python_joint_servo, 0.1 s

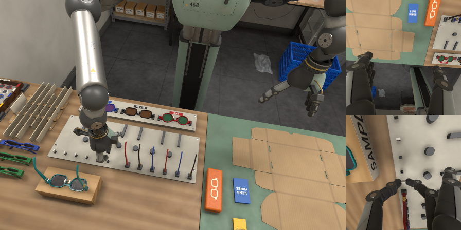R joints 90 27 -119 60 -64 13 -53, 645 -285 66, 0 0 -100, -100 1 0, 7, tips 0 -13 144, 23 91 139, 0 12 146, -23 95 136. L joints 138 46 -131 113 -75 27 -121, 487 291 327, 0 0 -100, 0 -100 0, 126, tips 0 76 145, 23 -74 147, 0 -74 147, -23 -74 147. Torso joints 779. Base. Camera 991 -34 815, -61 -4 -79, -16 98 8
right.servo_j([1.564, 0.479, -2.069, 1.052, -1.123, 0.232, -0.928])
right.gripper.move(0.007)
right.move_thumb(0.000, -0.013, 0.144)
right.move_index(0.023, 0.091, 0.139)
right.move_middle(0.000, 0.012, 0.146)
right.move_ring(-0.023, 0.095, 0.136)
left.servo_j([2.404, 0.810, -2.285, 1.973, -1.306, 0.472, -2.118])
left.gripper.move(0.126)
left.move_thumb(0.000, 0.076, 0.145)
left.move_index(0.023, -0.074, 0.147)
left.move_middle(0.000, -0.074, 0.147)
left.move_ring(-0.023, -0.074, 0.147)
torso.move(0.779)
base.move(0.000, 0.000, 0.000)

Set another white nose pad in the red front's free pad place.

right.servo_j([1.653, 0.533, -2.046, 1.224, -1.185, 0.209, -0.843])
right.gripper.move(0.000)
right.move_thumb(0.000, -0.005, 0.141)
right.move_index(0.023, 0.089, 0.140)
right.move_middle(0.000, 0.001, 0.141)
right.move_ring(-0.023, 0.089, 0.140)
left.servo_j([2.400, 0.811, -2.287, 1.975, -1.303, 0.466, -2.116])
torso.move(0.781)
